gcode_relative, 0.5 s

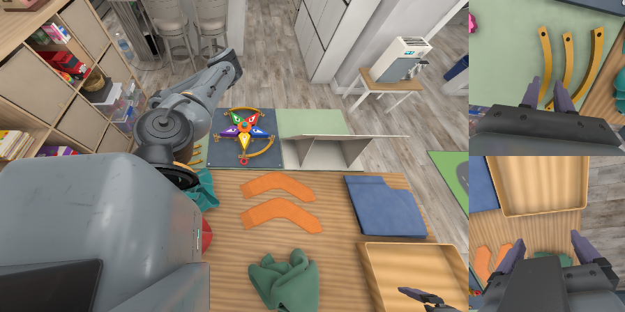R 628 -159 222, 14 2 -99, -2 -100 -2, 94. L -88 520 47, 0 0 -100, -9 -100 0, 30. Base. Head 86 63. Camera 165 63 776, 3 45 -89, 100 -7 0

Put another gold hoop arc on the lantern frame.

T2 G91 G1 X0.0 Y0.3 Z-27.1 A0.0 B0.4 C0.0 S29.9
